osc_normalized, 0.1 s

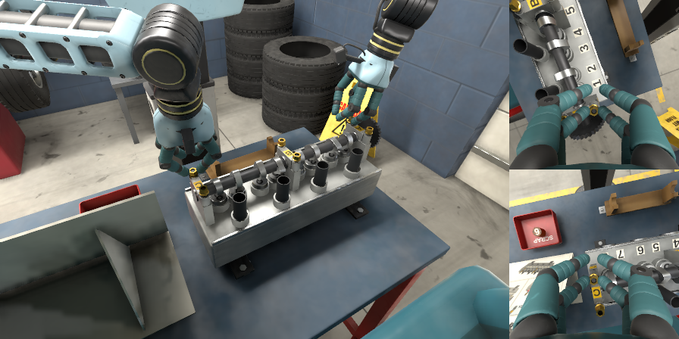R 407 -119 194, -29 5 -96, 19 98 0, 9, tips 19 -13 130, 19 12 129, -19 13 131, -19 -14 131. L 418 228 192, -11 -27 -96, -93 36 0, 8, tips 19 14 130, 19 -10 129, -19 -14 130, -19 13 131. Base. Camera 796 -202 509, -66 35 -66, 48 88 0

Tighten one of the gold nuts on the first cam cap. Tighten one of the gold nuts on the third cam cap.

[0.002, -0.001, 0.002, -0.001, 0.001, 0.007, 0.62, 0.000, 0.000, 0.000, 0.000, 0.007, -0.001, 0.000, 0.009, 0.000, 0.000, -0.011, 0.000, 0.000, -0.001, 0.003, 0.000, 0.000, 0.000, 0.63, 0.000, 0.006, 0.003, 0.000, -0.009, 0.004, 0.000, -0.010, 0.003, 0.000, 0.012, 0.002, 0.000, 0.000, 0.000]
